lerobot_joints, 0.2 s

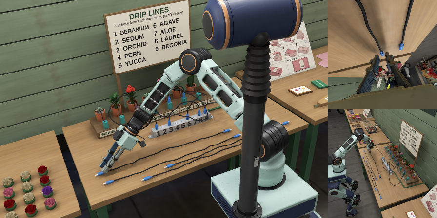R joints -17 53 19 94 62 30 59, 474 468 39, -5 71 -70, -100 -6 0, 22. Torso joints 330. Base. Camera -688 583 984, 81 -28 -52, -37 -93 -8
{"j1.pos": -17.2, "j2.pos": 53.0, "j3.pos": 18.5, "j4.pos": 93.8, "j5.pos": 62.1, "j6.pos": 30.1, "j7.pos": 58.6, "grip.pos": 16, "t1.pos": 330.1, "forward.pos": 0.0, "left.pos": 0.0, "turn_left.pos": 0.0}

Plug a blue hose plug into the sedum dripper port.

{"j1.pos": -17.9, "j2.pos": 54.7, "j3.pos": 19.0, "j4.pos": 92.6, "j5.pos": 62.5, "j6.pos": 29.0, "j7.pos": 58.2, "grip.pos": 16, "t1.pos": 330.2, "forward.pos": 0.0, "left.pos": 0.0, "turn_left.pos": 0.0}
